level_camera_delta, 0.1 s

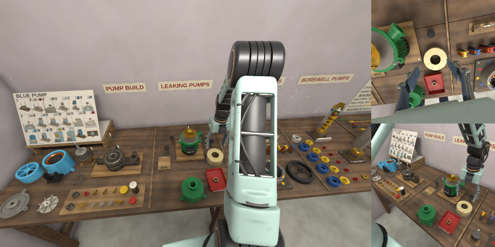R 167 646 553, 0 100 -1, 98 0 19, 85. Base. Camera 779, 0 66 75, 100 0 0

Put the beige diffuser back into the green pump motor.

R508544497500508500526 B500500500
